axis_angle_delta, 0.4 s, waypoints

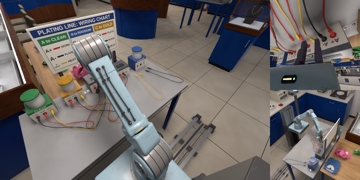R 637 -96 96, 24 -12 -96, 44 90 0, 22. Base. Camera 1 132 713, 52 -45 -73, -65 -76 0

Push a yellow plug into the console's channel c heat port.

position: -0.3 -8.2 -1.5; rotation: 0.00 -0.01 -1.00 8.0
base: 0.0 0.0 0.0
